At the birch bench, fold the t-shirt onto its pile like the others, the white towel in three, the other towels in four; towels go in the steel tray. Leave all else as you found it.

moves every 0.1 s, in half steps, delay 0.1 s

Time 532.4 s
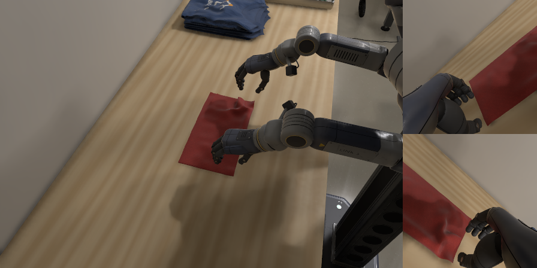C549 R531674450487599503402486516040t515519625i521574625m504575625r487575622l472577609e634644425 L513674379487599505589514457040t515481624i521426625m504426625r487425622l472424609e613642342

R461484524499468492500 L483482494497532494500
R461482526499470492500 L483482494495532493500
R461482526501470494500 L483484494495532493500
R461484524501468494500 L483484494496532496500
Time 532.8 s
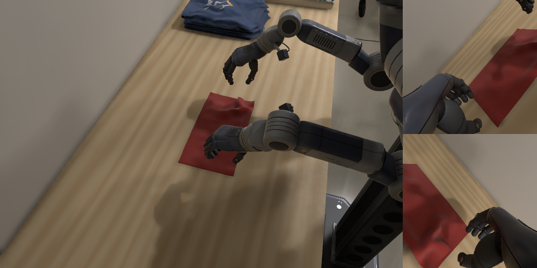C549 R523670456492600501401492493040t515519625i521574625m504575625r487575622l472577609e619649439 L509670378493600504576508436040t515481624i521426625m504425625r487425622l472424609e600647341

R461482524499470492500 L483484494496532496500
R461482526499470492500 L485482494495532493500
R461482526501470494500 L483482492495530493500
R465484522501472494500 L485484494496528496500
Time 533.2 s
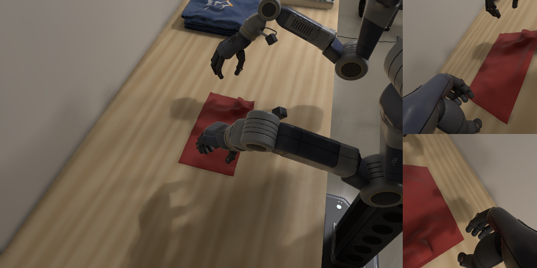C549 R514667461498600500405498469040t515519625i521574625m504575625r487575622l472577609e603648452 L505667376498600502558503419040t515481624i521426625m504426625r487425622l472424609e585649341

R480488514500482496500 L492490497498518496500
R496494504 L498496498498506498500
hold
hold
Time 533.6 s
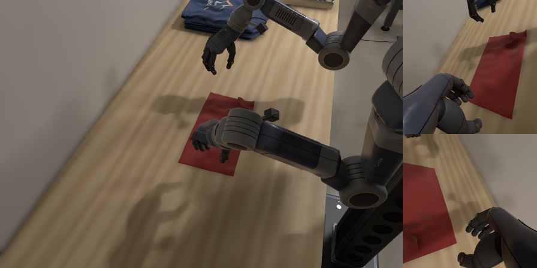C549 R510665464501600500409501459040t515519625i521574625m504575625r487575622l472577609e598646457 L503665376500600500549500413040t515481624i521426625m504425625r487425622l472424609e580649341

hold
hold
hold
L500500500
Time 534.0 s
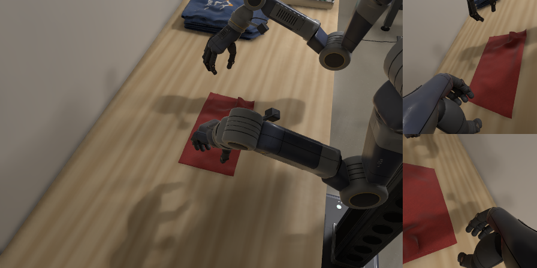C549 R510665464500600500409500459040t515519625i521574625m504575625r487575622l472577609e598646457 L503665376500600500549500413040t515481624i521426625m504425625r487425622l472424609e580649341

hold
hold
R492504479500486500500 L512504517500514500500
R480508460500472500500 L524508539500528500500
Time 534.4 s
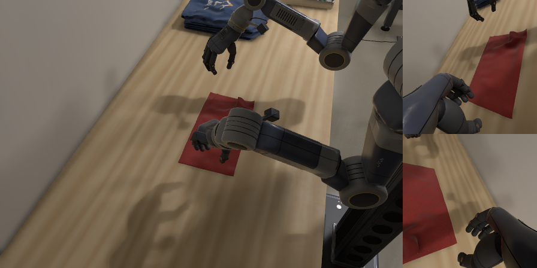C549 R509666462500600500410500455040t515519625i521574625m504575625r487575622l472577609e598646457 L504666377500600500546500411040t515481624i521426625m504425625r487425622l472424609e579649341

R475508455500466500500 L527508545500534502500
R477508455500466502500 L525508545502534502500
R479508455500466502500 L525510545500532500500
R477508453500466500500 L527508545500532500500
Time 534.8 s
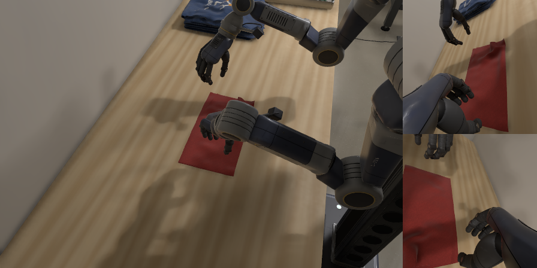C549 R504668452500600500425500434040t515519625i521574625m504575625r487575622l472577609e591644460 L509668388500600500522500402040t515481624i521426625m504425625r487425622l472424609e577649340

R477510453500466500500 L527508545500532500500
R479510455500468502500 L525510545500532500500
R481512456500470502500e466484512 L525514545502530500500
R481516454500472500500 L525518543502528500500
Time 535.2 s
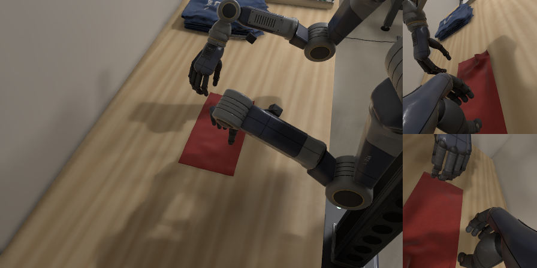C549 R499670442500600500444500417040t515519625i521574625m504575625r487575622l472577609e584640462 L514671398499600500498500400040t515481624i521426625m504426625r487425622l472424609e573649341

R485522454500478500500 L523522543500526500500
R487526454500480500500 L521524543500522500500
R487528454500480502500 L521526543502520500500
R487526456498482502500 L522528541502520500500
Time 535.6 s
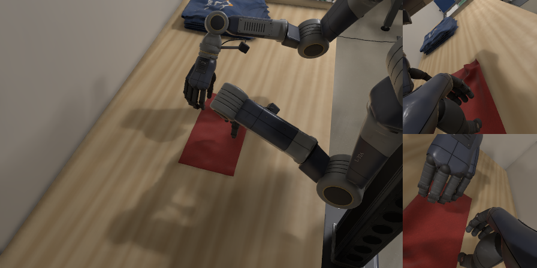C549 R495676432500600501458501409040t515519625i521574625m504575625r487575622l472577609e578638461 L519676407500600500480500402040t515481624i521426625m504425625r487425622l472424609e570649342

R488528462498484500500 L520530536500520500500
R491530469500484500500 L515530530500518500500
R494530479 L510530519
R497532488 L507532509
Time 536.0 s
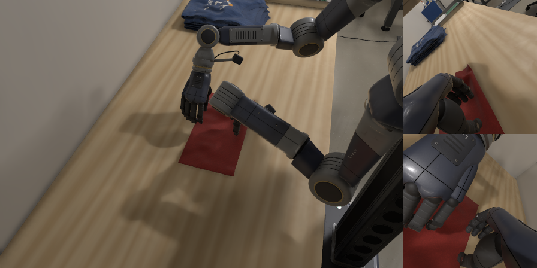C549 R493683425501600500468500405040t515519625i521574625m504575625r487575622l472577609e573636459 L522683414500600500468500405040t515481624i521426625m504425625r487425622l472424609e567648343

R501532494500500502500 L506534503
R502532498 L504532500
R504520500 L502520500
hold
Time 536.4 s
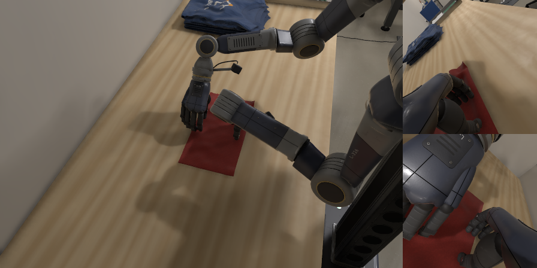C549 R492689424500600500468500405040t515519625i521574625m504575625r487575622l472577609e573636458 L522690415500600500469500405040t515481624i521426625m504425625r487425622l472424609e568649342

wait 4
L502498498
hold
L502498498
hold
hold
hold
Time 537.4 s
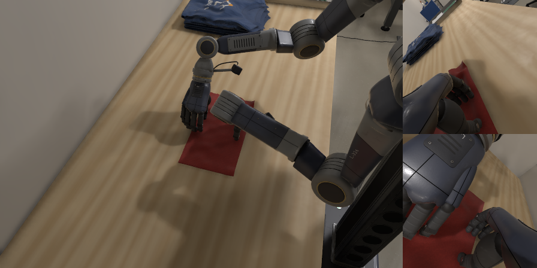C549 R493689425500600500468500405040t515519625i521574625m504575625r487575622l472577609e574636458 L522689415500600500469500405040t515481624i521426625m504426625r487425622l472424609e569649342

R500502498 L502502500
R500506498 L502506500
R502508500 L502506500
R502506500 L502506498
R502508500 L500506498
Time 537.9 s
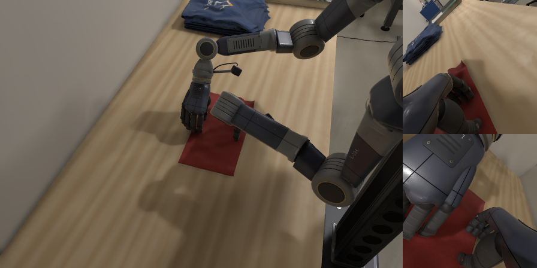C549 R492690424500600500468500405040t515519625i521574625m504574625r487575622l472577609e573636458 L522690415500600500469500405040t515481624i521426625m504426625r487425622l472424609e569649342

L500508500
L500510500
R502506500t500500499
L500508498
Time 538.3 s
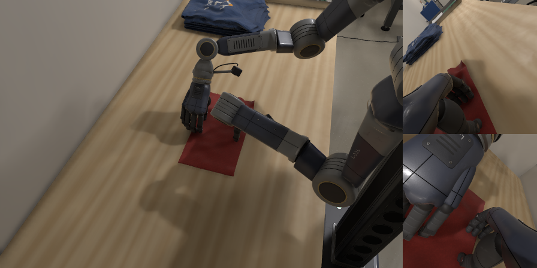C549 R492691424500600500468500405040t515519624i521574625m504574625r487575622l472577609e573636458 L522691415500600501469501405040t515481624i521426625m504426625r487425622l472424609e568649342

hold
Rt500501500i500501500
Rm499500501
Rt500503500i500499500r500494500l500495500 Lt500495500i500504500m500504500r500505500l500505500
R502506500t500507500i500496500m500499500 Lt500494500m500505500l500506500
Rt501511498i500494499m500497499l500495500 Li500505500r500505500
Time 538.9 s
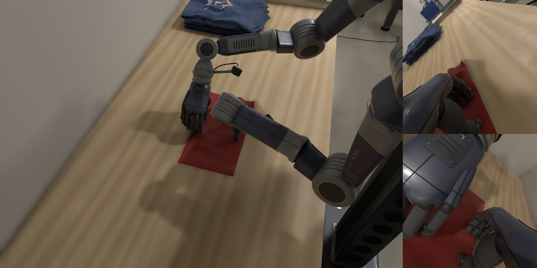C549 R492691424499600500468500405038t515520624i521573625m504574625r487571622l472573609e573636458 L522691415500600501469501405036t515479625i521428625m504428625r487429622l472427609e568649342

Ri500494499r500497500l500497500 L502506498t500495500i500505500m500505500r500505500l501505500
Rt501508499i500495499m500497500r500497500l500497500 Lt500495500i500505500m500505500r500505500l501505500
R504506500t500505500i500496500 L502506498t500495500i500505500m500505500r500505500l500505500
Ri500496500m500498500l501498500 Lt500494500i500505500m500505500r500506500l500505500
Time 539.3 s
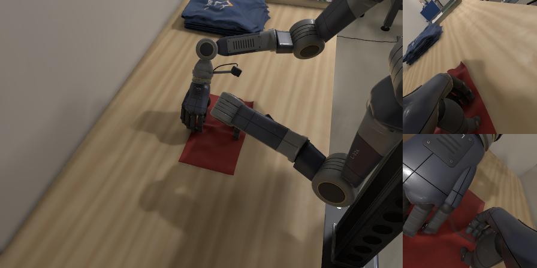C549 R492691424499600500468499405025t516529623i521568625m504571624r487567622l472569609e573636458 L522691415500600501469500405028t515476625i521432625m504434625r487435622l473433609e569649342

R504508502t500504500i500496500m500497500r500498500l501497500 Lt500494500i500505500m500505500r500506500l500505500
Rt500504499i500495499m500496500r500497500l500497500 Lt500493500i500506500m500505500r500506500l500505500
Rt500505499i500495499l500497500 Lt501493499i500507499m500505500r500506500l500505500
Ri500495499m500497500r500497500 Lt501492499i500505499m500505500r500506500l500505500
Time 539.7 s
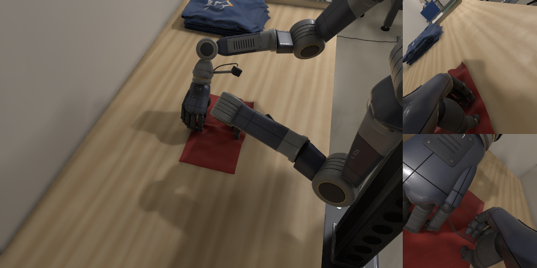C549 R492691424499600500468499405019t516532623i521566624m504567624r487564622l472566609e573636458 L522690415500600501469501405018t514471625i521435626m504440625r487442622l472440609e568649342

Rl500498500 Lt501492499i500502499m500505500r500506500l500505500
Rt500503500i500496500m500498500r500498500l500498500 Lm500505500r500506500l500505500
R504506502m500498500 Lt500499500m500505500r500506500l500505500
Rt500503499r500499500l500498500 Li500501500m500505500r500506500l500505500
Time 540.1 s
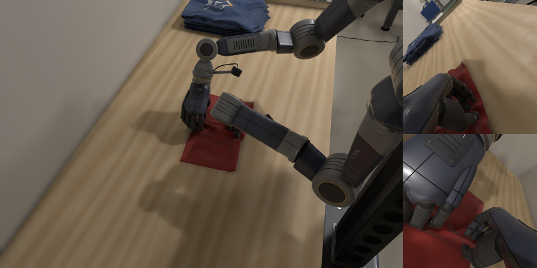C549 R492691424499600500468499405014t516535623i521563625m504565624r487562622l472564609e573636458 L522691415500600501469501405011t515467625i521436626m504446625r487449622l472446609e569649342

R504508502t500503499i499496499m500497500r500498500l500498500 Lm500505500l500505500
Rt500503499i499495499r500498500l500498500 Lm500506500
Lt501496499m500501499r501496499l501499500
Rt500502500i500497500r500499500l500499500 Lt501490498i500504499m500502499l501497500
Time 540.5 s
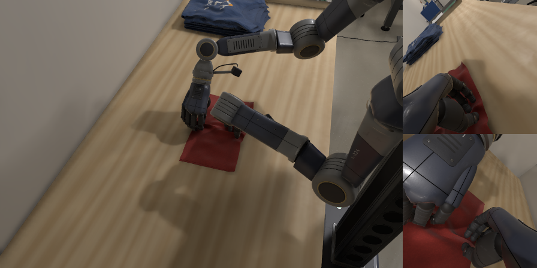C549 R492691424499600499468499405009t516537622i520560624m504562624r487560621l472562609e573636458 L522691415500600501469501405010t514468625i521436626m504450626r487453622l472450609e569649342

Rm500499501r500499500l500499500 Lt502486496i499506498m501502498
R504508502t500502500i500498500 L502508498t502487496i499507498
Ri500497500r500498500l500498500
Rt500502500m500499500r500498500
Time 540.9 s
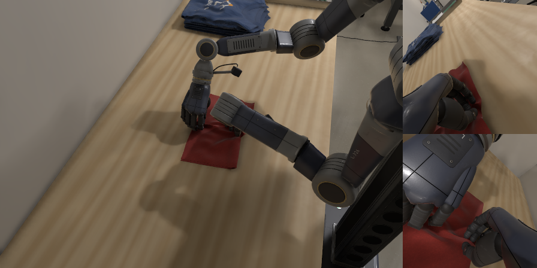C549 R492691424499600499468499405005t516539622i521559624m504561624r487558622l472560609e573636458 L522691415500600501469501405001t516461623i520440625m505450625r488449621l473447609e569649342

R504510502t500502500i500497500m500498500r500498500l500498500
Rt500502500i500497499r500498500 L502508498
Rt500502499i500497499r500498500l500498500
R504508502t500503499i500497499m500499500r500498500
hold
Rm500499500
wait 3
Rm500499500
hold
Rl500499500
R504510502
hold
R504508504
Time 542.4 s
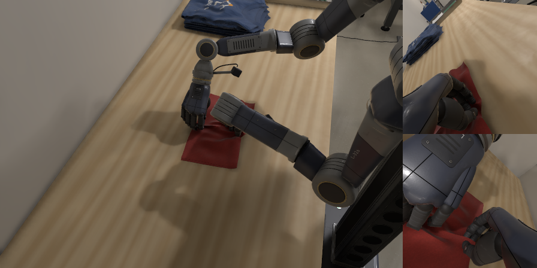C549 R492691424499600499468499405002t517540622i521557624m504558624r487555622l472556609e573636458 L522691415500600501469501405001t516461623i520440624m505450625r488449621l473447609e569649342

L500508496498502500500
hold
R504508502i500497499
L502508498
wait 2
R506504503 L502504496
R506498505502500498500 L500500496
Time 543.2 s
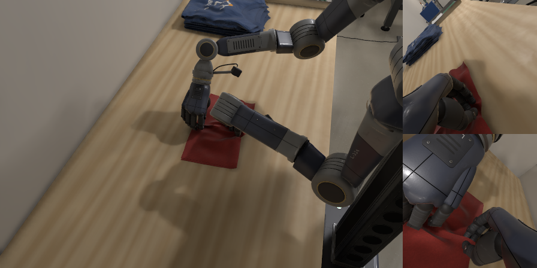C549 R492691424499600500468499405002t517540622i521557624m504558624r487555622l472556609e573636458 L522691415500600501468501405001t516461623i520440624m505450625r488449621l473447609e568649342

R504494502 L500494498498498500500
R504488502i500497500 L502488498t500493498
R504480500500500498500 L504482498498500500500
R504476498m500499500r500499500 L502476498
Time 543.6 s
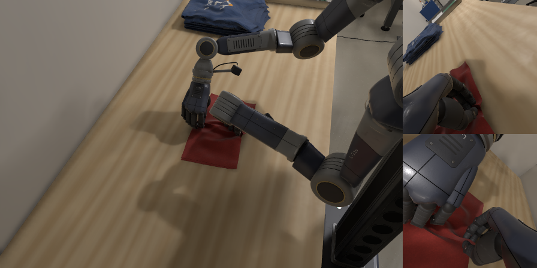C549 R493689425500600500468500405001t516541622i521556624m504558624r487555622l472556609e573636458 L522689415500600500469500405000t516460623i520441624m505449625r488449621l473447609e568649342

R502472498 L502472500
R502468500t500503499i500497499l500499500 L502470500
R500468500r500499500 L502470500
R500470500 L502472500
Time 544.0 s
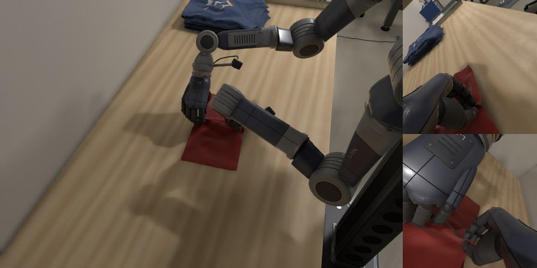C549 R493683425501600500468501405001t516541622i521555624m504557624r487554622l472556609e573636459 L522683415500600499468499405000t516460623i520441624m505449625r488449621l473447609e567648343

R502482500 L500482500
Rm500499500
R502500498 L502498498
hold
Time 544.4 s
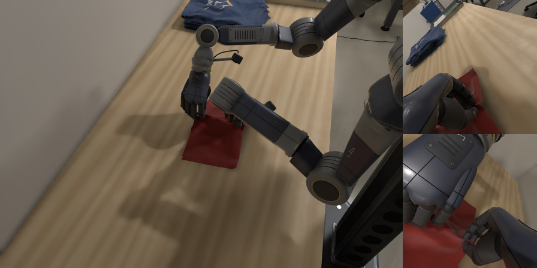C549 R493680425501600500468501405000t516541622i521555624m504557624r487553622l472555609e573635459 L522680415500600499468499405000t516460623i520441624m505449625r488449621l473447609e566648343

Rt500504499
R502498500
R502504500 L502506500
R502514500 L502516500
R502522498500500502500m500499500 L502522500
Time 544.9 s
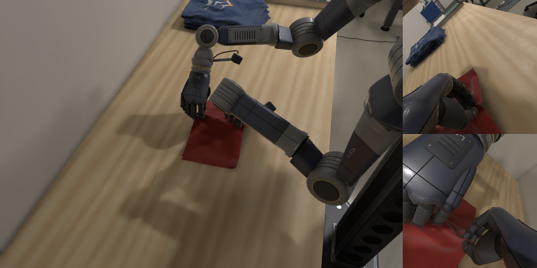C549 R493682425501600500468501405000t516541622i521556625m504556624r487553622l472555609e573636459 L522682415500600499468499405000t516460623i520441624m505449625r488449621l473447609e566648343

R500524498r500499500 L502524500
R500524498 L502524500502500502500
R502524498i499496499l501499500 L502524500
R502518498 L502518498
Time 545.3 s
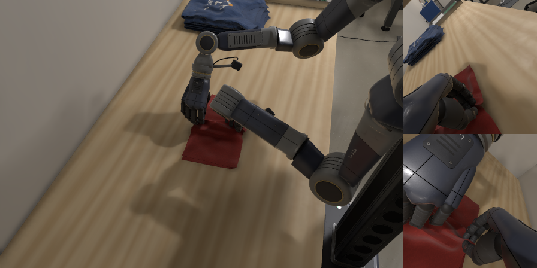C549 R492687425500600500468500405000t516541622i521556625m504556624r487552622l472555609e573636458 L522687415500600500468500405000t516460623i520441624m505449625r488449621l473447609e568649343

L502508498
Rt500505499
hold
Rm500499500 L502500500
Ri500495499r500499500l500499500
hold
Rt500505498 L502500500
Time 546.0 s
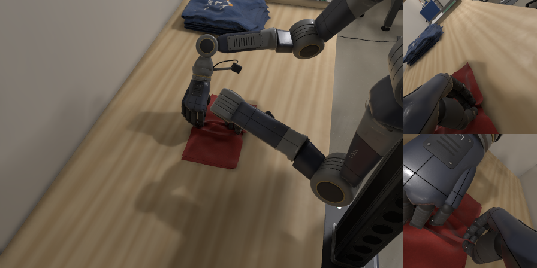C549 R492688425500600500468500405000t516541623i521555625m504555624r487552622l473553609e573636458 L522688415499600500468500405000t516460623i520441624m505449625r488449621l473447609e568649342

Rt500506498i500494498m500498500r500499500l500499500
hold
L502500500
Rr500499500
hold
R502498500t500502500i500498499m500502500r500503500l499503500 L502498498t500498499i501500500m500499499r499497501l499496500
R502496500t499494501i500505500m500507500r500510500l499509500 L502496498500500498500t499506501i501496501m499492500r499491501l499491500
R502494498500500502500t499488501i500509500m500510500l500512500 L502496498t499511501i500494501m500489499r500491500l500488500
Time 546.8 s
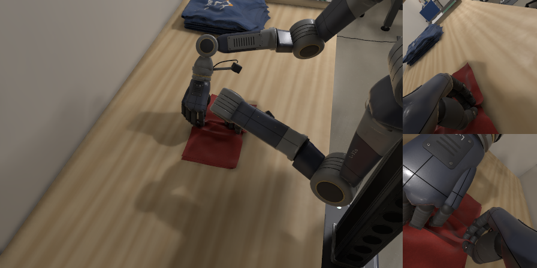C549 R492688425500600500468500405001t516540623i521556625m504556625r487554621l472556609e573636458 L522688415500600500468500405001t516460623i521441624m504447625r487446622l472444609e568649343

Rt499487501i500510500m500509500r500512500l500509500 L502496498t499512501i500494501m500488500r501493499l500492500
Rt500492501i500506500m500505501l500508500 Lr500492500l501493500
R502498500l500504500 L502498500m500496501r500494500l500496500
hold
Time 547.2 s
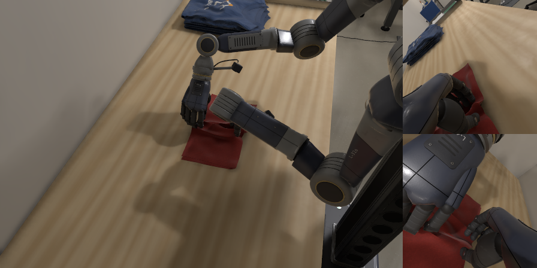C549 R492687425499600500468500405022t515528624i521565625m504565625r487565621l472567609e574636458 L522688415500600500468500405022t515471624i521435625m504435625r488435622l473433609e568649343

hold
hold
R502480498t500497500i500503500m500503500r500504500l500504500 L500480498t500504500i500496500m500496500r500496500l500495500
R502464498t500491500i500509500m500509500r500509500l500509500 L500462498t500509500i500491500m500491500r500491500l500491500
R506460503500502498500 L501460494
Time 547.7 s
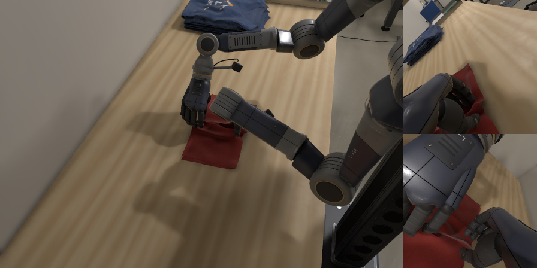C549 R492685425499600500468500405024t515527625i521566625m504567626r487568621l472569609e574636459 L522685415500600500468500405026t515474624i521433625m504433625r488432621l472430609e567648343

R511464507500508498500 L499464490500494500500
R517470514500518500500 L494470481500482500500
R522478521500526500500 L493478475500472500500
R526482523500532500500 L493482471500468500500
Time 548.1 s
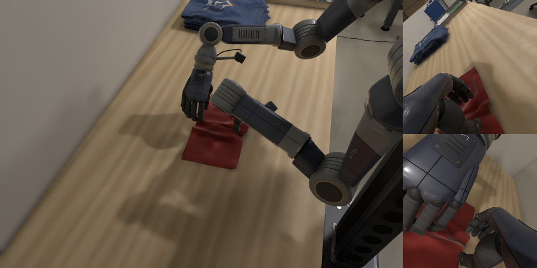C549 R495678427500600500459500409039t515520625i521574625m504574626r487574622l472576609e579639459 L521678412500600500477500403040t515481624i521426625m504426625r488425621l472423609e570649342

R528484523500532500500 L491484469500468500500
R525484525500532500500 L489484469500468500500
R525484525500532500500 L489484469500466500500
R527484525500532500500 L489486469500466500500
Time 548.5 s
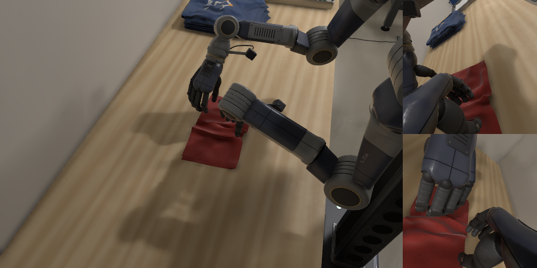C549 R500674433500600500438500421039t515519625i521574625m504574626r487575621l472576609e589644457 L519674405500600501502501400040t515481624i521426625m504426625r488425621l472423609e577649340

R527484525500532498500 L491486469500468500500
R528486523500532498500 L491486471498468502500
R528488523502532500500 L491486471498468502500
R530490519502532500500 L491490473500468500500
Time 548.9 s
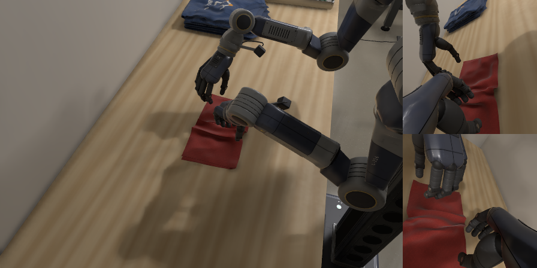C549 R506671438500600500421500439039t515519625i521574625m504574626r487575621l472576609e597647453 L516671399500600500527500404040t515481624i521426625m504426625r488425621l472423609e583649340

R534494516500532500500 L493494473500468500500
R535498514500532500500 L495498475500468500500
R537498514500532500500 L495498475500468500500
R537498514500532500500 L495498475500466500500
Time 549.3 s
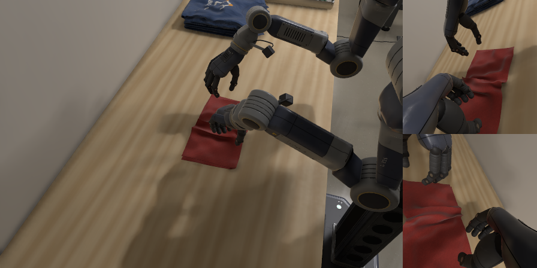C549 R513670442500600500408500460039t515519625i521574625m504574626r487575621l472576609e607649447 L514670393500600501550500413040t515481624i521426625m504426625r488425621l472423609e590649339

R535500512502532500500 L495500477500466500500
R535500512500532498500 L495500477500468500500
R537500512500530498500 L495500477500468500500
R537500514500530500500 L495500477500468500500
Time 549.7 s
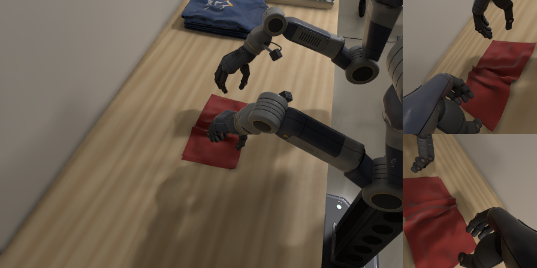C549 R520670445500600500401500484039t515519625i521574625m504574626r487575621l472576609e617649441 L513670388500600501570500429040t515481624i521426625m504426625r488425621l472423609e595648338

R537500512502532500500 L495498475498468502500
R537498512502532500500 L495498475498468502500
R535498512500532500500 L497500477500468500500
R535500514500532500500 L495500477500466500500
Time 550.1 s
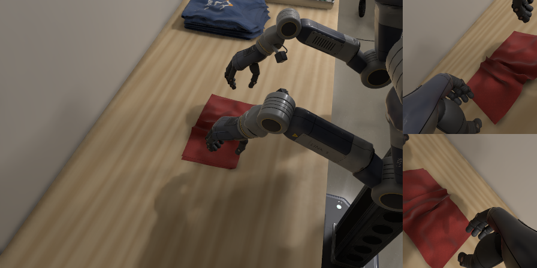C549 R528670448500600500400500508039t515519625i521574625m504574626r487575621l472576609e626648435 L511670383500600500585500448040t515481624i521426625m504426625r488425621l472423609e599647338

R533500512500530500500 L495500477500470500500
R521500506500518500500 L498498486500482500500
hold
R502498500
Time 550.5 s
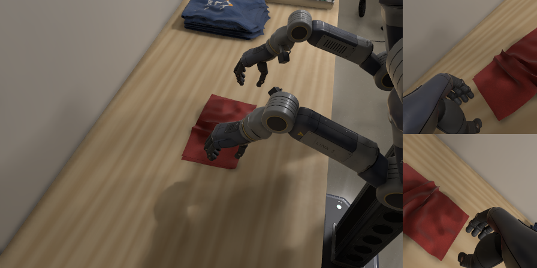C549 R533670450500600500403500526039t515519625i521574625m504574626r487575621l472576609e630647432 L510670379500600501593500464040t515481624i521426625m504426625r488425621l472423609e600647338

hold
R502502496 L502502502
R503518488502504500500 L507518511500496502500
R504534478502506502500 L514534520502492504500
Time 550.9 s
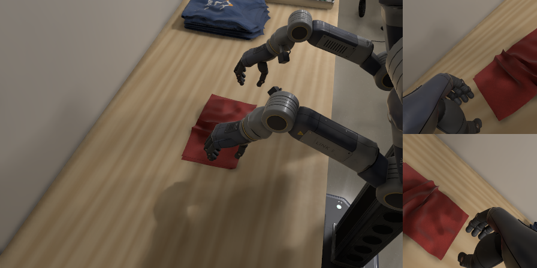C549 R533671450500600500403500526039t515519625i521574625m504574626r487575621l472576609e631647432 L510671379500600500593500464040t515481624i521426625m504426625r488425621l472423609e601647338

R505540474502506504500e529488479 L516540522502492504500
R505540472502508504500 L515540524502492504500
R505540476502508504500 L512538521502492504500
R504538482502506502500 L510536517500494504500
